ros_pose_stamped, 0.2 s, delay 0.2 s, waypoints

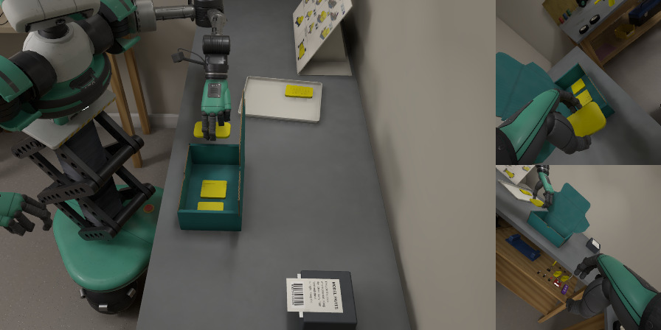R 362 -424 167, 20 15 -97, 80 54 25, 48, tips 15 15 124, 24 78 125, 6 78 125, -10 40 66, -22 39 59. L 504 65 123, -1 1 -100, -46 89 1, 53, tips 15 -12 124, 24 -80 125, 6 -80 125, -10 -43 56, -22 -42 51. Base. Camera 1050 -688 973, -34 59 -73, 87 49 -1
right_pose: {position: {x: 0.3617, y: -0.4236, z: 0.1669}, orientation: {x: 0.464, y: 0.877, z: 0.114, w: 0.053}}
right_gripper: {position: 0.0480}
right_thumb: {thumb_x: 0.0153, thumb_y: 0.0148, thumb_z: 0.1243}
right_index: {index_x: 0.0239, index_y: 0.0778, index_z: 0.1251}
right_middle: {middle_x: 0.0061, middle_y: 0.0780, middle_z: 0.1255}
right_ring: {ring_x: -0.0098, ring_y: 0.0402, ring_z: 0.0663}
right_little: {little_x: -0.0216, little_y: 0.0395, little_z: 0.0593}
left_pose: {position: {x: 0.5041, y: 0.0654, z: 0.1227}, orientation: {x: 0.235, y: -0.972, z: -0.006, w: 0.003}}
left_gripper: {position: 0.0530}
left_thumb: {thumb_x: 0.0149, thumb_y: -0.0118, thumb_z: 0.1243}
left_index: {index_x: 0.0240, index_y: -0.0797, index_z: 0.1251}
left_middle: {middle_x: 0.0065, middle_y: -0.0800, middle_z: 0.1247}
left_ring: {ring_x: -0.0101, ring_y: -0.0430, ring_z: 0.0559}
left_little: {little_x: -0.0218, little_y: -0.0421, little_z: 0.0511}
base: {forward: 0.0000, left: 0.0000, turn_left: 0.000}

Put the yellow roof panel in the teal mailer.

right_pose: {position: {x: 0.3621, y: -0.4237, z: 0.1662}, orientation: {x: 0.463, y: 0.878, z: 0.112, w: 0.051}}
right_gripper: {position: 0.0485}
right_thumb: {thumb_x: 0.0153, thumb_y: 0.0149, thumb_z: 0.1243}
right_middle: {middle_x: 0.0063, middle_y: 0.0775, middle_z: 0.1253}
right_ring: {ring_x: -0.0099, ring_y: 0.0402, ring_z: 0.0662}
right_little: {little_x: -0.0211, little_y: 0.0392, little_z: 0.0593}
left_pose: {position: {x: 0.5573, y: -0.0278, z: 0.1037}, orientation: {x: 0.236, y: -0.972, z: -0.005, w: -0.002}}
left_gripper: {position: 0.0382}
left_thumb: {thumb_x: 0.0159, thumb_y: -0.0284, thumb_z: 0.1222}
left_index: {index_x: 0.0226, index_y: -0.0716, index_z: 0.1245}
left_middle: {middle_x: 0.0062, middle_y: -0.0714, middle_z: 0.1229}
left_ring: {ring_x: -0.0102, ring_y: -0.0426, ring_z: 0.0559}
left_little: {little_x: -0.0214, little_y: -0.0419, little_z: 0.0512}
base: {forward: -0.0001, left: -0.0002, turn_left: 0.000}
